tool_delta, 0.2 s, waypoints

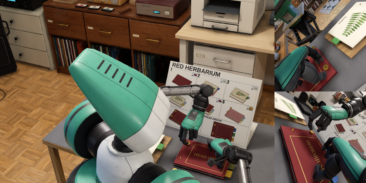R 239 1104 1121, -10 94 32, -28 -34 90, 30, tips 16 16 107, 16 78 108, 6 44 74, -10 40 66, -21 39 60. L 146 1074 1211, 0 100 0, 65 0 76, 31, tips 15 -24 124, 24 -70 125, 6 -70 125, -10 -40 66, -22 -39 60. Base. Camera 1131, -4 56 83, 100 7 0

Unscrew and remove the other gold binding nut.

R500498505499500500501t501499501i500500500m500501501r500500500l500500499 L501501501500500500501t500500500i499500500m500501500r500500500l500500500 B500500500
